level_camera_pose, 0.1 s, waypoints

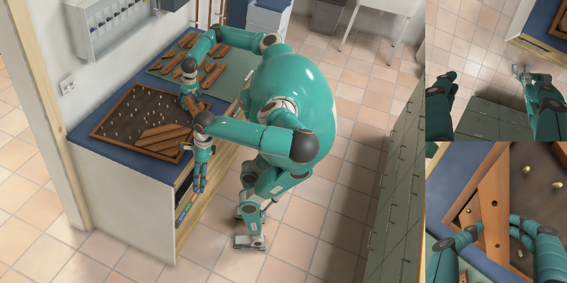R -35 1162 1380, 5 100 3, -90 6 -42, 38, tips 0 -28 145, 12 27 146, -12 28 146. L 22 985 814, 0 100 1, 10 -1 99, 126, tips 0 75 145, 12 -74 147, -12 -74 147. Base. Camera 1209, 4 71 70, 100 -6 0
R491791595505600503410506458038t500500500i500500500m500500500 L505746453500600501510499599126t500500500i500500500m500500500 B500500500

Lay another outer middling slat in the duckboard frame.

R491792595505600503409506458024t500518494i500484496m500484496 L505746453500600500510500599126
